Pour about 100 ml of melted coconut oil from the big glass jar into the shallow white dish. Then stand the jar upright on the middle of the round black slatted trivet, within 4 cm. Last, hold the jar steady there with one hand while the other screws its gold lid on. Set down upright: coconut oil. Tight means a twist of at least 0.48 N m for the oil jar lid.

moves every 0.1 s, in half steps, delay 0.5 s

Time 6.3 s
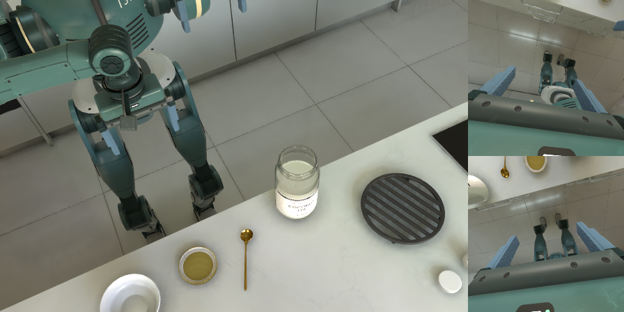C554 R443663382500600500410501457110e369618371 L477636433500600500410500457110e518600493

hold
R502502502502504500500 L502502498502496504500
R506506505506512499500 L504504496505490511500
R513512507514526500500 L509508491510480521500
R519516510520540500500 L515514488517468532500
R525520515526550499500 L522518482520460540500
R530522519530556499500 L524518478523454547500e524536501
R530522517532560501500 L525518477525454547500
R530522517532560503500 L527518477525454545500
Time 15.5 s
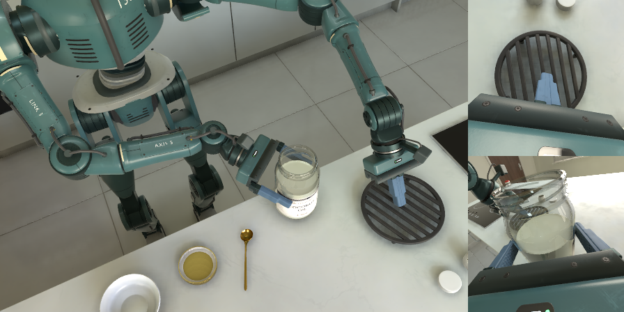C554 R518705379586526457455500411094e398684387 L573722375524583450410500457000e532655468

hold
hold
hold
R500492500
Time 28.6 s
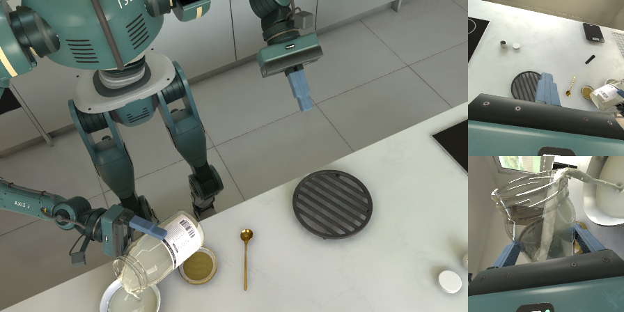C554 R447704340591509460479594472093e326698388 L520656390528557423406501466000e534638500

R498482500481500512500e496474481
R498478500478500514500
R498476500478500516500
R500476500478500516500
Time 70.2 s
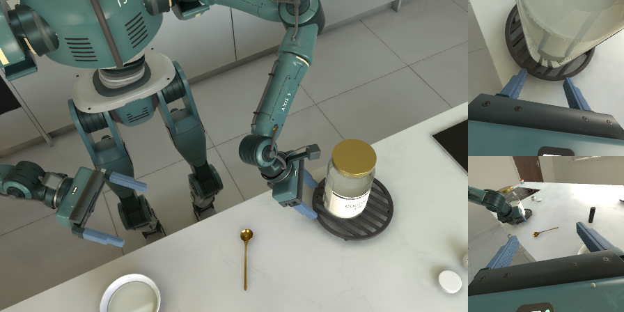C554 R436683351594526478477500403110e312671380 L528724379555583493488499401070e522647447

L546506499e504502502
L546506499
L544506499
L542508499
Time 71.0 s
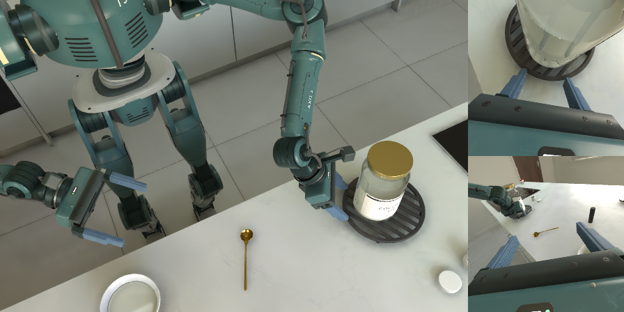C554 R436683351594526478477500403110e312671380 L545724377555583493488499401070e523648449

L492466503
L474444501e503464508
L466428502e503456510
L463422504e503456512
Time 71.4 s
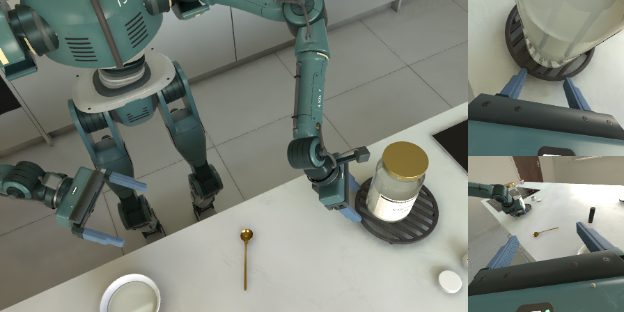C554 R437683351594526478477500403110e312671380 L551724376555583493488499401070e524649449

L465424504e501460510
L469432505e499466508
L476450501
L486470500
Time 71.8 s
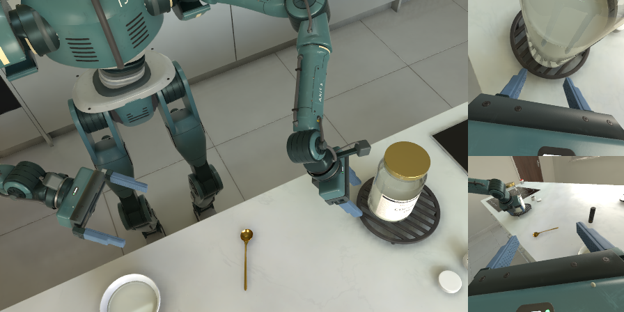C554 R437683351594526478477500403110e312671380 L548715377555583493488499401070e524642451

L494488499
L498496500
hold
hold
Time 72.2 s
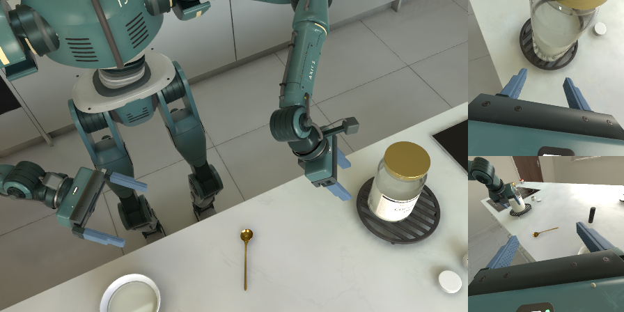C554 R437683351594526478477500403110e312671380 L540699378555583493488499401070e525635453

hold
hold
hold
hold
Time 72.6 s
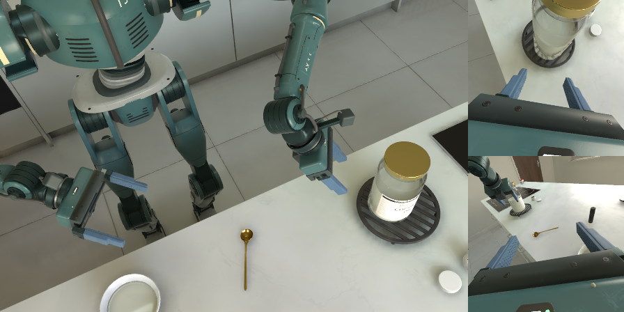C554 R437683351594526478477500403110e312671380 L539696378555583493489499401070e524634453

hold
hold
hold
hold
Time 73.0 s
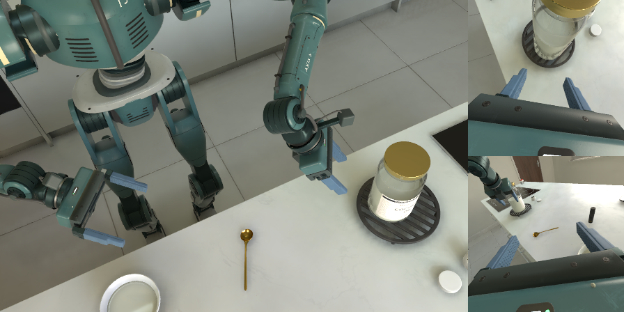C554 R437683351594526478477500403110e312671380 L539696378555583493489499401070e524634453

hold
hold
hold
hold
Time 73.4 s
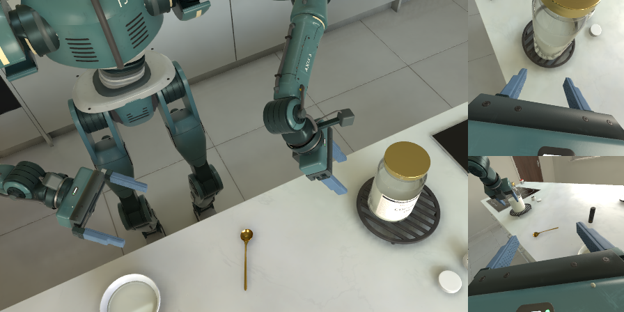C554 R437683351594526478477500403110e312671380 L539696378555583493489499401070e524634453

hold
hold
hold
hold
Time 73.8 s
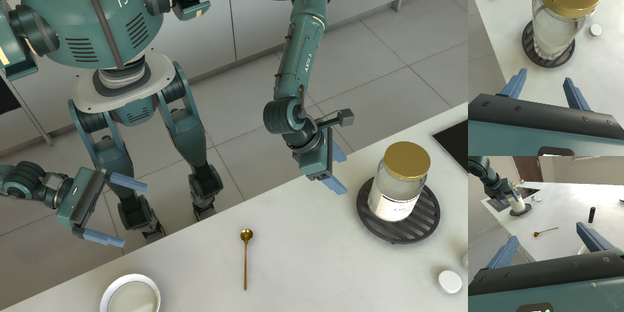C554 R437683351594526478477500403110e312671380 L539696378555583493489499401070e524634453

hold
hold
hold
hold
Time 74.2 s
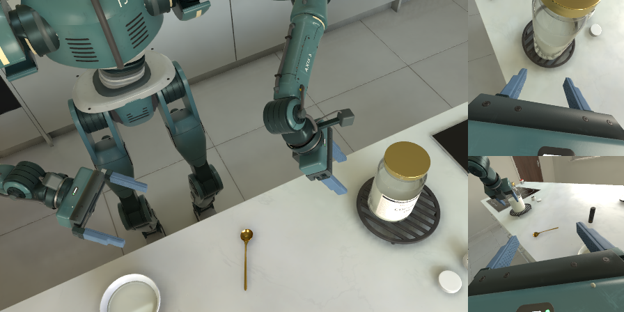C554 R437683351594526478477500403110e312671380 L539696378555583493489499401070e524634453

done
